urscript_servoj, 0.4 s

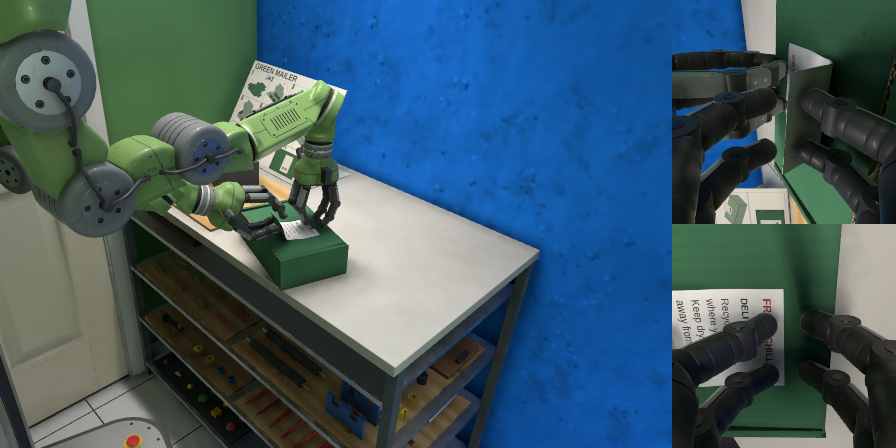R joints -18 13 71 15 45 -125 65, 566 -40 913, -3 0 -100, 100 -5 -3, 13, tips 18 -11 147, 18 18 149, -18 16 149, -18 -11 147. L joints -53 -43 60 83 -35 -69 81, 478 -35 937, 91 -5 -41, -41 2 -91, 14, tips 18 18 147, 18 -12 146, -18 -12 146, -18 17 146. Torso joints 712. Base. Camera 58 -890 1459, 49 72 -49, 85 -53 6
servoj([-0.3105, 0.2305, 1.2377, 0.2606, 0.7790, -2.1887, 1.1364]) # right
rq_move(228) # right
set_thumb([0.018, -0.011, 0.147]) # right
set_index([0.018, 0.018, 0.149]) # right
set_middle([-0.018, 0.016, 0.149]) # right
set_ring([-0.018, -0.011, 0.147]) # right
servoj([-0.9226, -0.7474, 1.0415, 1.4446, -0.6159, -1.2074, 1.4079]) # left
rq_move(227) # left
set_thumb([0.018, 0.018, 0.147]) # left
set_index([0.018, -0.012, 0.146]) # left
set_middle([-0.018, -0.012, 0.146]) # left
set_ring([-0.018, 0.017, 0.146]) # left
set_torso([0.712])
set_base([0.000, 0.000, 0.0000])

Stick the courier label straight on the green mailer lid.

servoj([-0.3120, 0.2269, 1.2158, 0.2694, 0.7642, -2.1646, 1.1222]) # right
rq_move(242) # right
set_index([0.018, 0.011, 0.146]) # right
set_middle([-0.018, 0.011, 0.147]) # right
servoj([-0.9025, -0.7314, 1.0390, 1.4300, -0.6126, -1.1880, 1.3885]) # left
rq_move(204) # left
set_thumb([0.018, 0.024, 0.147]) # left
set_index([0.018, -0.023, 0.147]) # left
set_middle([-0.018, -0.023, 0.147]) # left
set_ring([-0.018, 0.023, 0.147]) # left
set_base([0.000, 0.000, -0.0001])
